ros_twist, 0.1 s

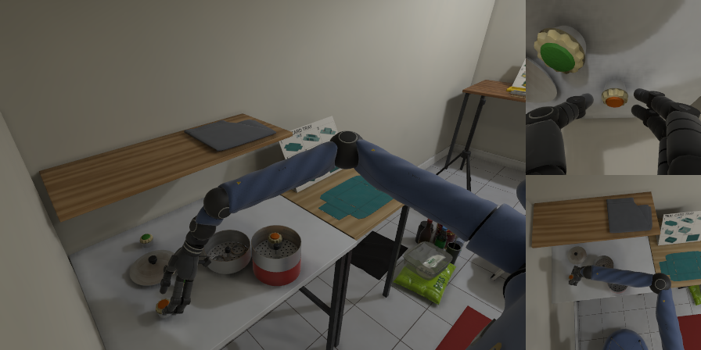R 880 272 53, 16 52 -84, -95 31 0, 66, tips 0 -45 176, 15 44 178, -15 43 178. Base. Camera 198 529 851, 61 -62 -49, -73 -68 -3

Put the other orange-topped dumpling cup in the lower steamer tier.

twist: {linear: {x: 0.007, y: 0.024, z: -0.063}, angular: {x: -0.02, y: -0.02, z: -0.03}}
gripper: {position: 0.044}
thumb: {thumb_x: 0.000, thumb_y: 0.040, thumb_z: 0.000}
index: {index_x: 0.000, index_y: -0.040, index_z: 0.000}
middle: {middle_x: 0.000, middle_y: -0.040, middle_z: 0.000}
cmd_vel: {linear: {x: 0.000, y: 0.000}, angular: {z: 0.00}}
